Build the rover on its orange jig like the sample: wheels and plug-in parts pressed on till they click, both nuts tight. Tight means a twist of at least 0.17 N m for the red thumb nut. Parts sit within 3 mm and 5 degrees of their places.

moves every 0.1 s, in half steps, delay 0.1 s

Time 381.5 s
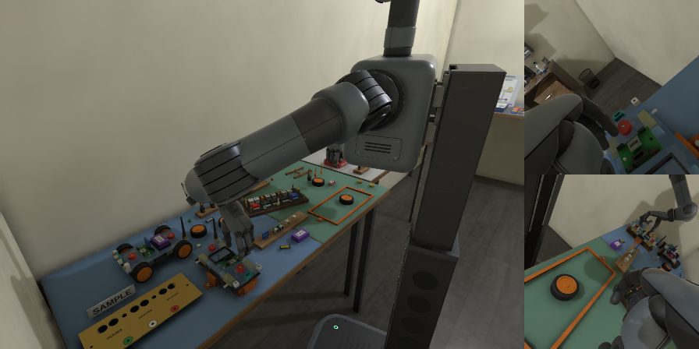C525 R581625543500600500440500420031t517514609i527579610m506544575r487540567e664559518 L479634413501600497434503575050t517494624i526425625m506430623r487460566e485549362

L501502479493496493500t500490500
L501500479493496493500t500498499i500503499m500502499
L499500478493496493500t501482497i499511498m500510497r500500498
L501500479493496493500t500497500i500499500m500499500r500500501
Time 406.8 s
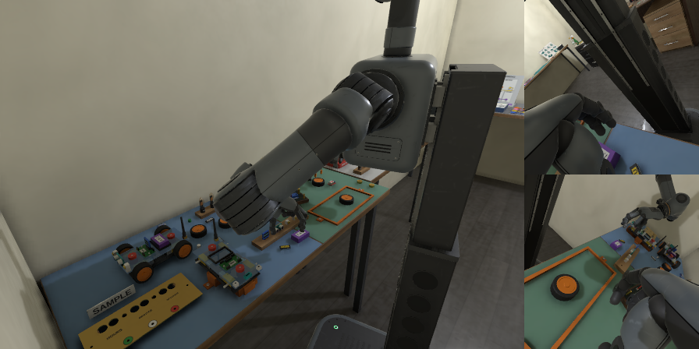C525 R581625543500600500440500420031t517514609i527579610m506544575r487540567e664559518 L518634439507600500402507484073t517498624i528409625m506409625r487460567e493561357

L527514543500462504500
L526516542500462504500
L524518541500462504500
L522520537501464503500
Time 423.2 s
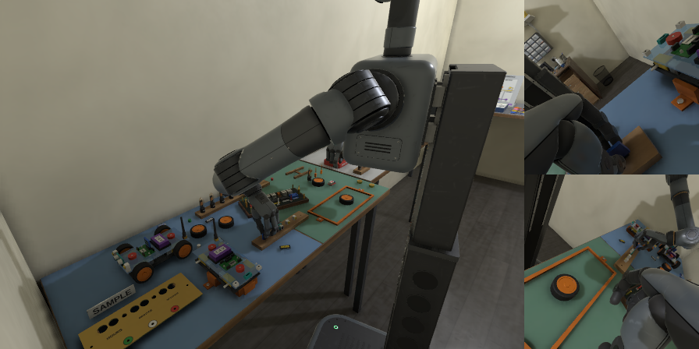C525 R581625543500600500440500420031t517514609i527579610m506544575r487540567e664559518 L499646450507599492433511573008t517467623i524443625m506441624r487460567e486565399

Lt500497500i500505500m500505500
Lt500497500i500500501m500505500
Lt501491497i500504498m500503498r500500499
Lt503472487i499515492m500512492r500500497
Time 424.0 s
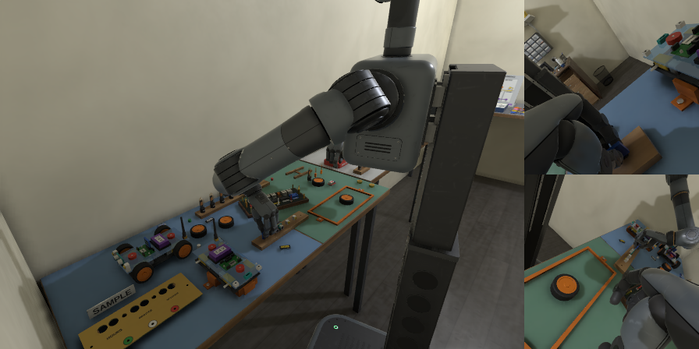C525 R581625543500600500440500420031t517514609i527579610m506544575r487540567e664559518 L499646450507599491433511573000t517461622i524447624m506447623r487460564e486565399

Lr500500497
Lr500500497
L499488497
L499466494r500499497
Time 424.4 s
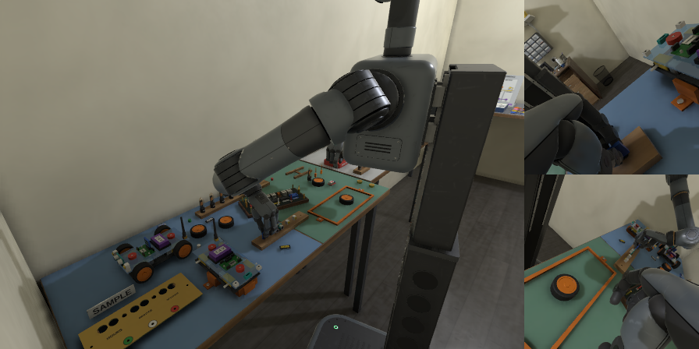C525 R581625543500600500440500420031t517514609i527579610m506544575r487540567e664559518 L499646450507599491433511573000t517461622i524446624m506447623r487460560e486565399

L485446479
L467438454
L452440433r500499499e473442434
L445448418e477436427
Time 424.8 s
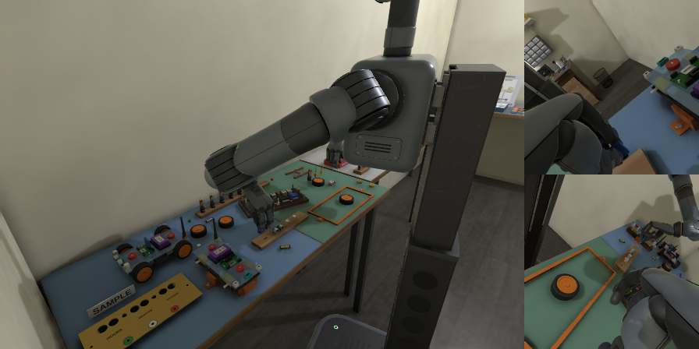C525 R581626543500600500440500420031t517514609i527579610m506544575r487540567e664559518 L495635443507599492433511573000t517461622i524446624m506447623r487459557e483560392

L441458414500500500500
L441466414
L442476415
L442486415500500500500
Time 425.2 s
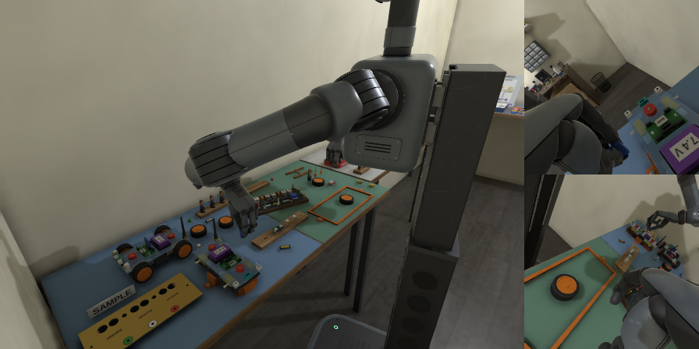C525 R580625543500600500440500420031t517514609i527579610m506544575r487540567e664559518 L482626425507599492433510573000t517461622i524446624m506447623r487458557e480548376

L450502429
L466520453
L482524477
L494512491
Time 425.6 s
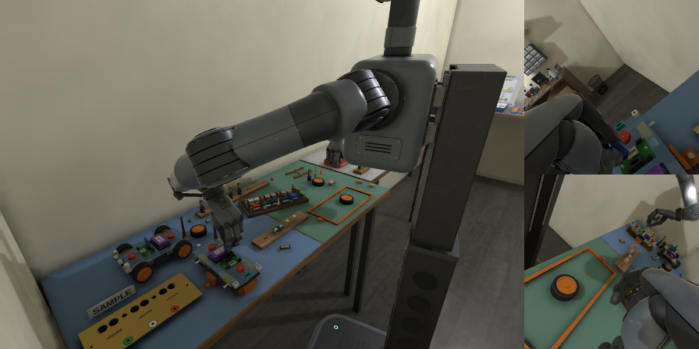C525 R581625542500600500440500420031t517514609i527579610m506544575r487540567e664559518 L473628412507599493433510573000t517461622i524446624m506447623r487458557e481543366

hold
L502500501
hold
L500506500497502501500i498529483m500522486r500499500
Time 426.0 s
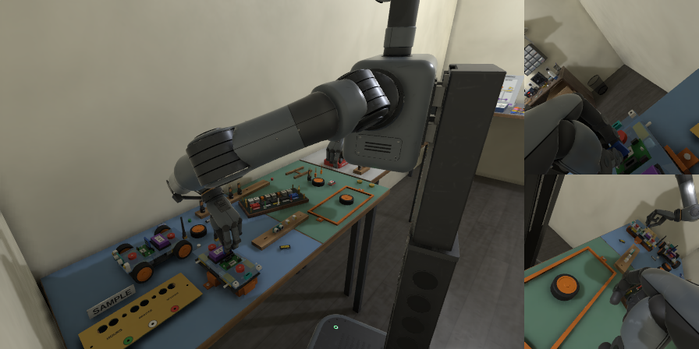C525 R581625543500600500440500420031t517514609i527579610m506544575r487540567e664559518 L473628411507599492433510573000t517461622i524446624m506447623r487458557e481543366

L498514503494506501500
L498516503493506500500
L499512502
L502508501
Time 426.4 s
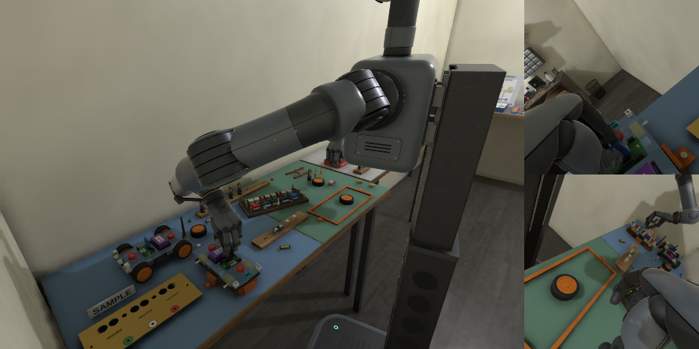C525 R581625543500600500440500420031t517514609i527579610m506544575r487540567e664559518 L472631412507599488435513575000t517461622i524446624m506447624r486457557e481545369

L503506499
L504504498
L503506499
L501506498
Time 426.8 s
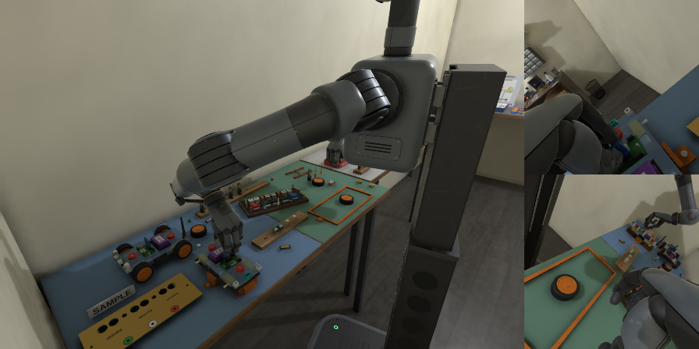C525 R581625543500600500440500420031t517514609i527579610m506544575r487540567e664559518 L473632412506599489435513575000t517461622i524446624m506447624r486457557e481546369

L501508498
L501510498
L500512500
L500514500
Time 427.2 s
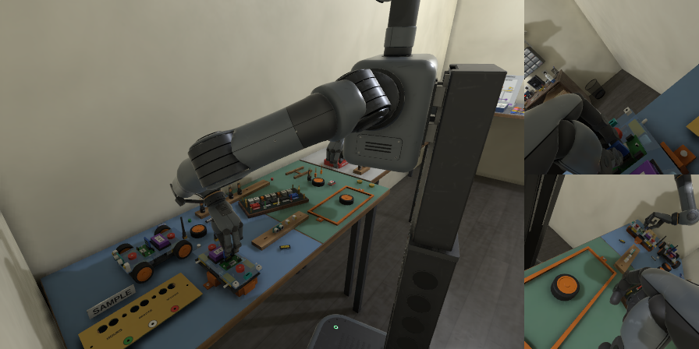C525 R581625543500600500440500420031t517514609i527579610m506544575r487540567e664559518 L473632412506599488435513575000t517461622i524446624m506447624r486457557e481546369

L500512500500500500500t509458472i498530482
hold
hold
hold
hold
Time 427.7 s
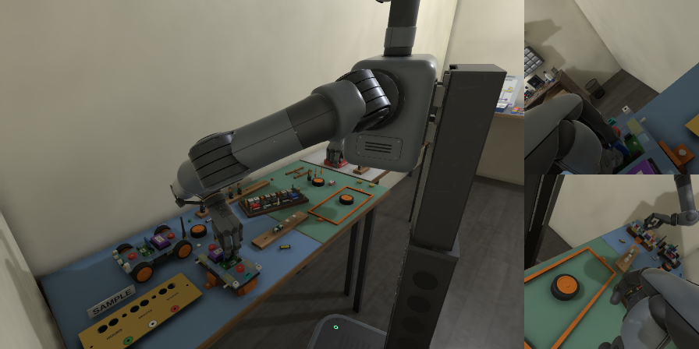C525 R581625543500600500440500420031t517514609i527579610m506544575r487540567e664559518 L473633412506599488435513575000t517461622i524446624m506447624r486457557e481546370

L500508500
L500510500
L500512500
L502512501
hold
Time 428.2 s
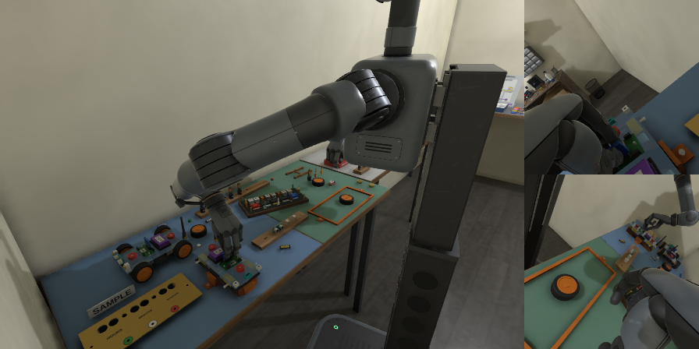C525 R581625543500600500440500420031t517514609i527579610m506544575r487540567e664559518 L473634412506599488435513575000t517461622i524446624m506447624r486457557e481547370

hold
L501516498
L501522498
L503526499t508456470i498527485m500523485
L503530499
L501532498
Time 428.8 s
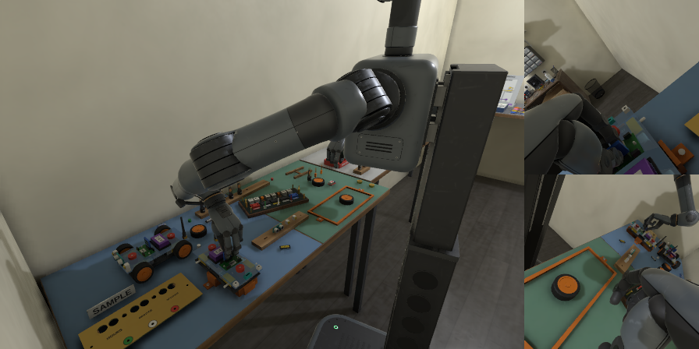C525 R581625543500600500440500420031t517514609i527579610m506544575r487540567e664559518 L473634412506599488435513575000t517461622i524446624m506447623r486457557e481547370

L500534500
hold
L501534498
hold
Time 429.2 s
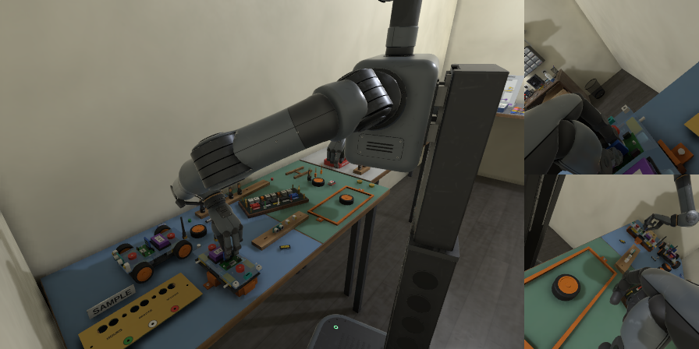C525 R581626543500600500440500420031t517514609i527579610m506544575r487540567e664559518 L472634412506599488435513575000t517460621i524446625m506447623r486457557e481547371

hold
L501522498
L501512498
L501506498
L503502499
L503502499
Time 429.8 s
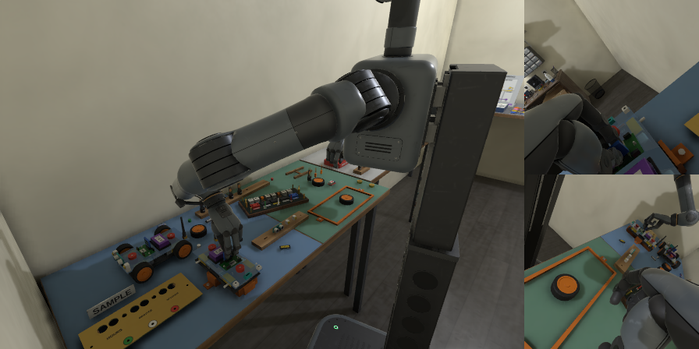C525 R581625543500600500440500420031t517514609i527579610m506544575r487540567e664559518 L472634412506599488435513575000t517460622i524446625m506447624r486457557e481547370

hold
hold
Lt504475488i499515493m500512493
Lt500499500i500501500m500501500
Lt500501500i500499500m500499500
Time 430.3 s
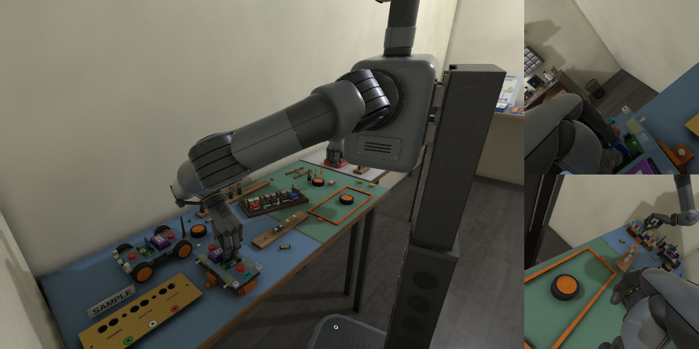C525 R581625543500600500440500420031t517514609i527579610m506544575r487540567e664559518 L473634412506599488435513575000t517461622i524446625m506447624r486457557e481547370

Lt500501500i500499500m500499500
Lt500501499i500498499m500498499
Lt500501500i500497500m500498500
Lt500506500i501492500m500493500r500501504
